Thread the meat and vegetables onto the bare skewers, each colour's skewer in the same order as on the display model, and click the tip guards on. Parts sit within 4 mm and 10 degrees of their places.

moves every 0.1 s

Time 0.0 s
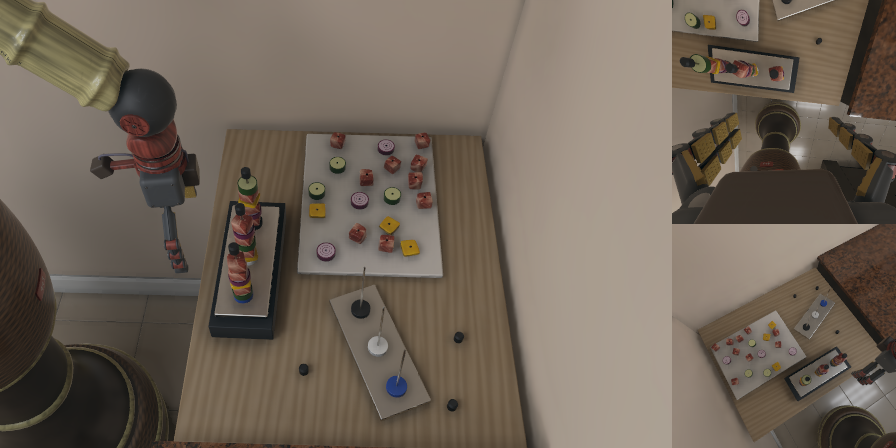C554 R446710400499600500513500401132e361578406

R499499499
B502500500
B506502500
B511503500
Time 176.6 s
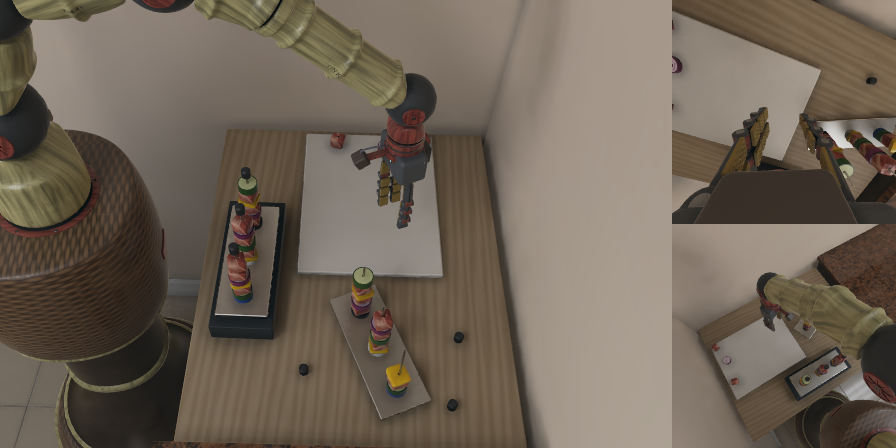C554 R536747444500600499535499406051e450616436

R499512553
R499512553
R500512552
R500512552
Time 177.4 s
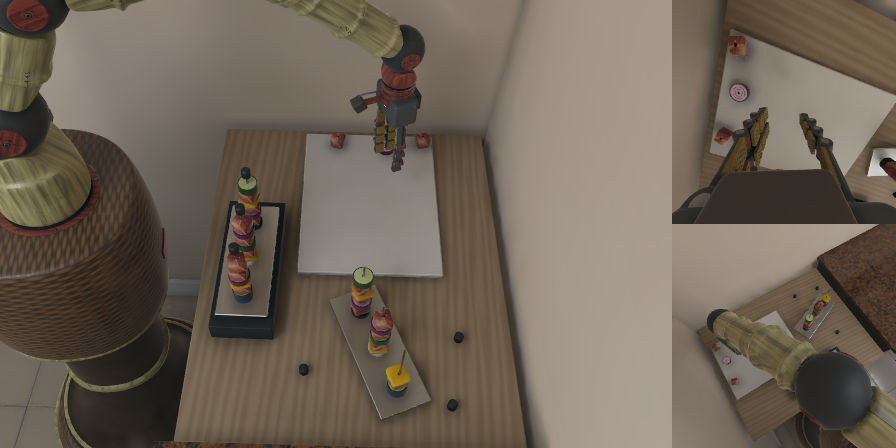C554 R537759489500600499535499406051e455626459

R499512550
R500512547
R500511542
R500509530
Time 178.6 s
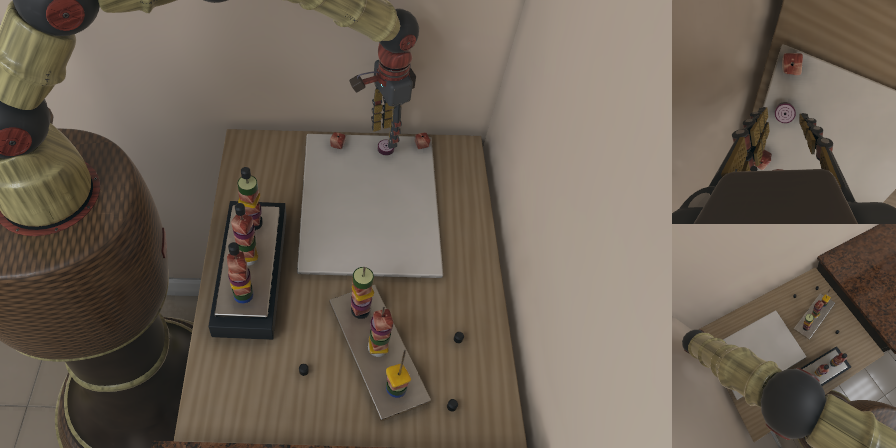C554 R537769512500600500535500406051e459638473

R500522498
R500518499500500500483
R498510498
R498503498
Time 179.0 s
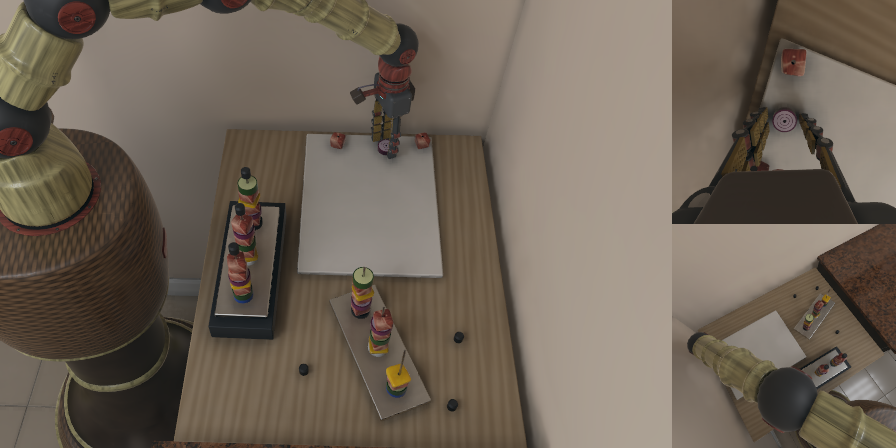C554 R537776512500600499535500406051e461643473

hold
R499498499
hold
Re498513499
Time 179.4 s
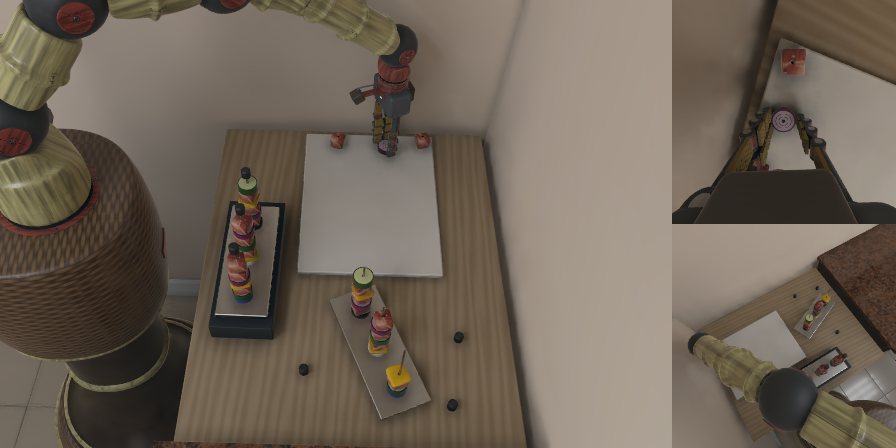C554 R537776511500600500535500406038e461644473

Re498512499
hold
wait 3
R498498498
R498498497
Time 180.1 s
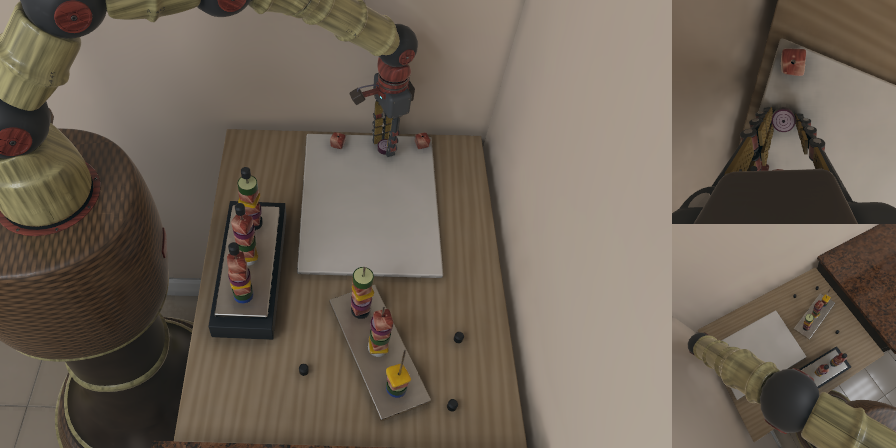C554 R537776511500600500535500406036e460645473

R499498497
hold
hold
hold
R499489491
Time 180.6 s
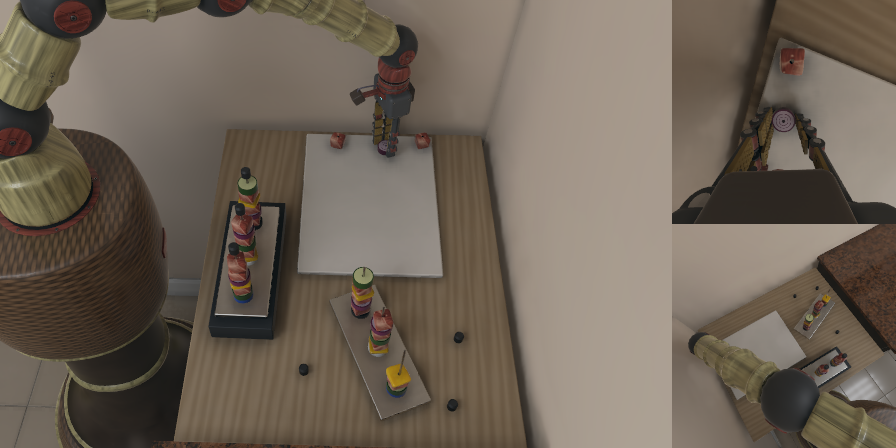C554 R537776511500600500535500406036e460645473

R498479482
R499471468
R497470457
R498471451
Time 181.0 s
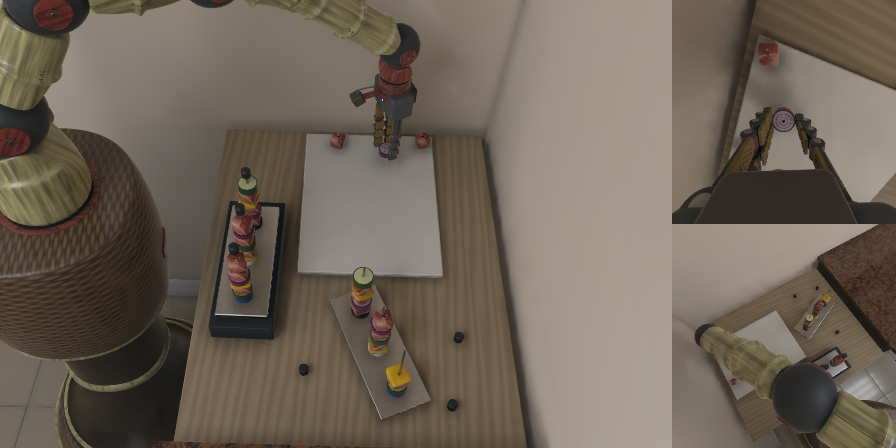C554 R537767499500600500535500406036e458635465

R499473450500500500500e495483475
R499475450e496485474
R498475450e496486475
R499475449e496486476
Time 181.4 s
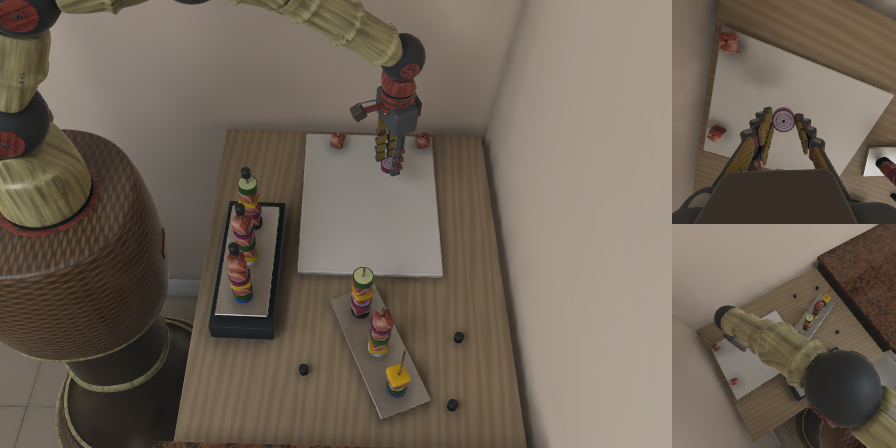C554 R537756479501600501535500406036e453625454

R498477448
R499475448
R498475449
R498475449
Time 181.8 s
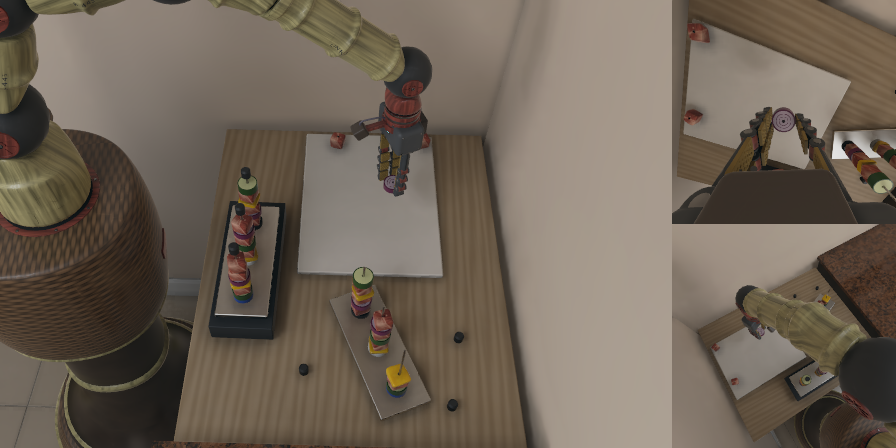C554 R536747458500600501535501406036e450618443

R499476449
R499476449
R498476449
R499477448
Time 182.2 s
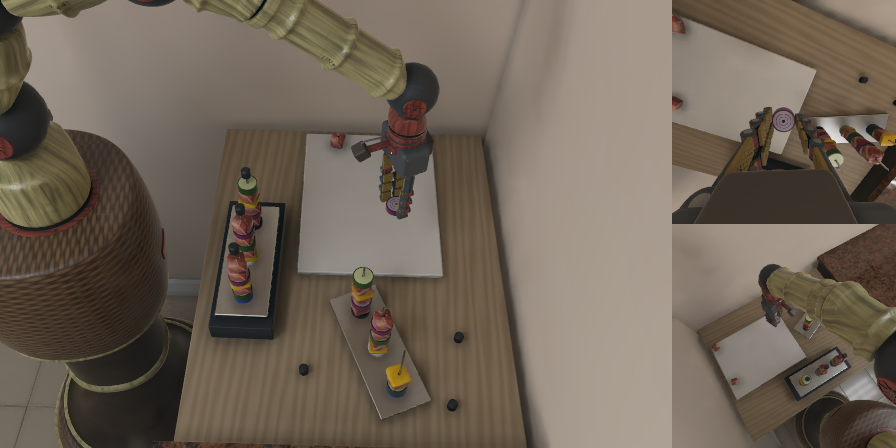C554 R536737437500600501535501406036e446612434

R498480447
R498483447
R499485446
R499490446
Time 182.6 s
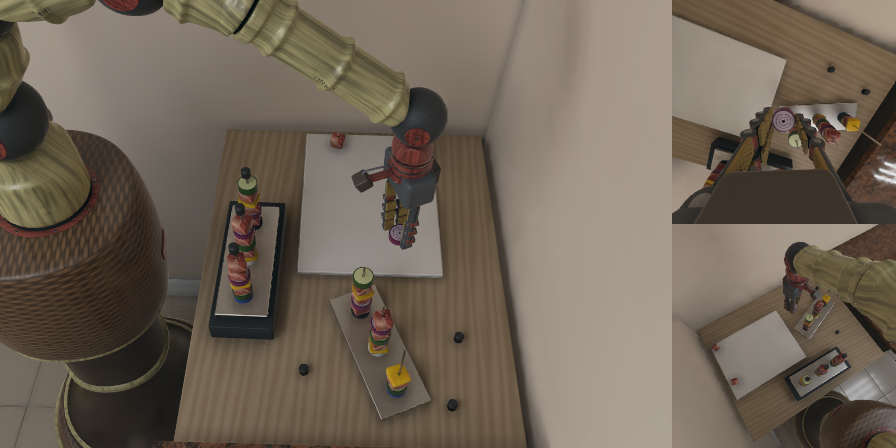C554 R536731415500600501535501406036e444609424

R498494445
R498498445
R498500445
R498503446
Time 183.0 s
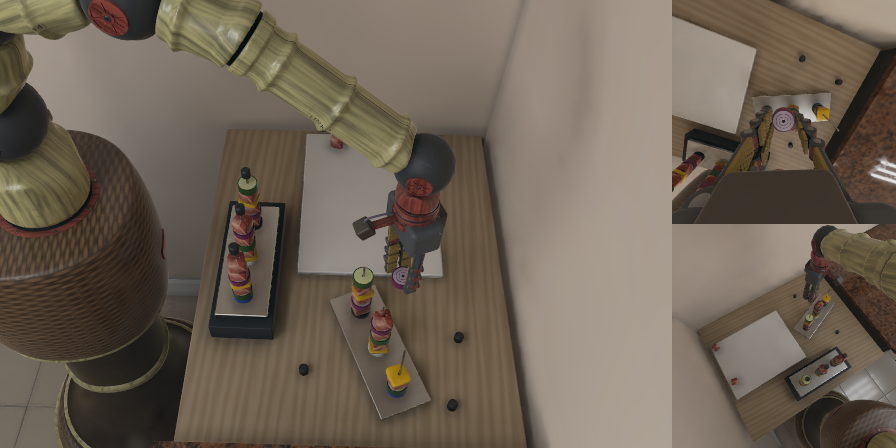C554 R535730391500600501535501406036e445610414

R498503447
R498504451
R498504457
R498504468
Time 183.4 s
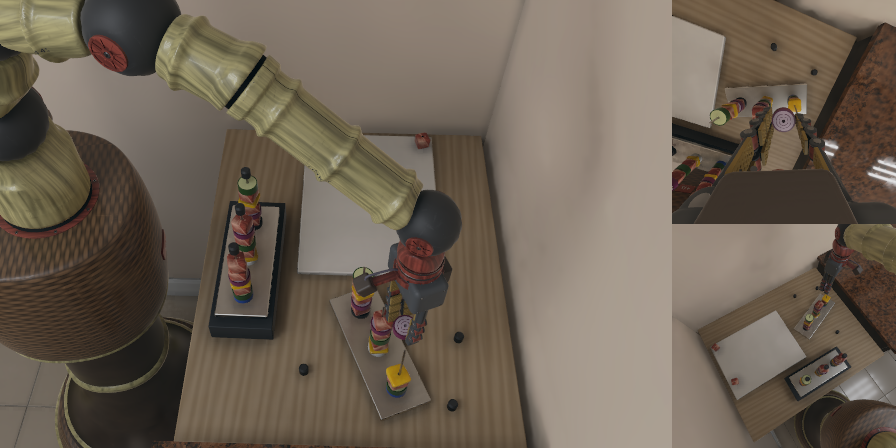C554 R535732370500600501535501406036e448614404

R498502480
R498501491
Re501509500
hold
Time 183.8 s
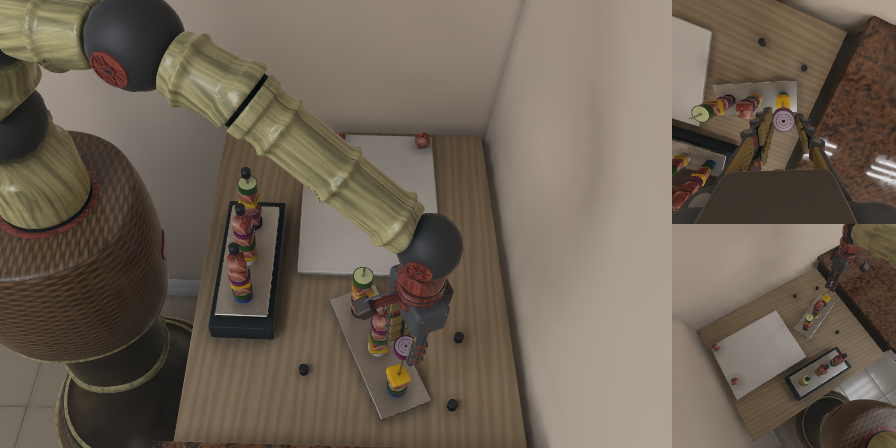C554 R535734364500600501535501406036e448616401

hold
hold
hold
R499498502
R499498503
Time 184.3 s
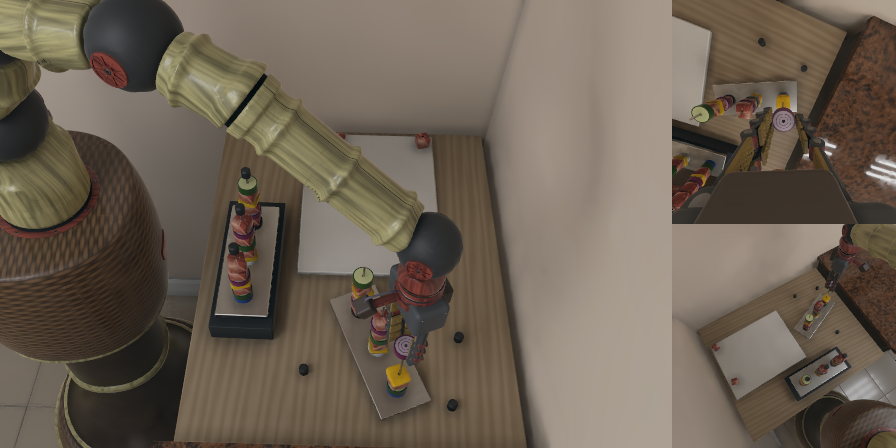C554 R535734365500600500535500406036e448616401

hold
hold
hold
R499499501
R499501501
